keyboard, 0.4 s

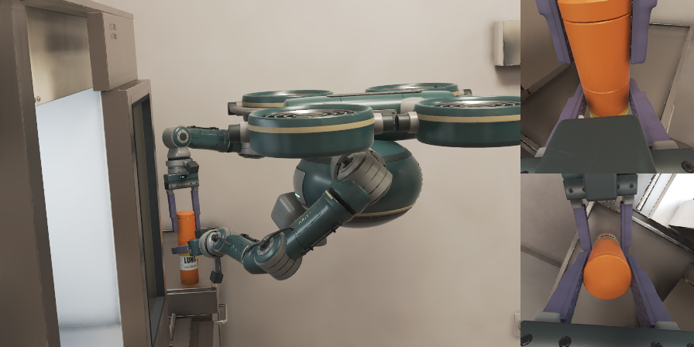R -213 453 1814, 5 99 -11, -91 0 -41, 48. L -221 515 1827, -54 27 80, 83 0 56, 46. Camera 605, -1 18 98, 100 5 0

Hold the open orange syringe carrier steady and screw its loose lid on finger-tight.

R> a2 e40 x6 L> x10
